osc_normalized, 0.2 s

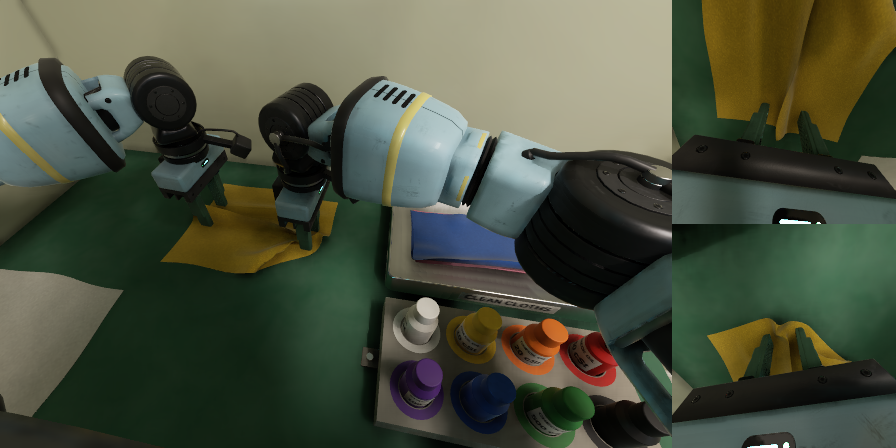R 533 114 13, -1 0 -100, -100 7 1, 33. L 547 295 28, 1 0 -100, -100 7 -1, 41. Base. Head 10 48. Camera 224 14 398, 66 12 -74, 17 -98 0

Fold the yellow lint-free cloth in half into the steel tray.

[0.004, -0.002, -0.020, 0.000, 0.000, 0.000, 0.41, 0.001, 0.000, -0.008, 0.000, 0.000, 0.000, 0.25, 0.000, 0.000, 0.000, 0.000, 0.000]
